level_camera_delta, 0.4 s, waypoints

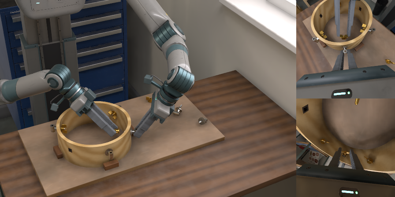R -115 1073 1329, 69 68 -24, 6 28 96, 35. L -25 1074 1321, -52 85 4, 6 0 100, 15. Camera 1152, 0 58 82, 100 -1 0

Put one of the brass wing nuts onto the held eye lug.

R520500498499500500490 L496500500500500501485
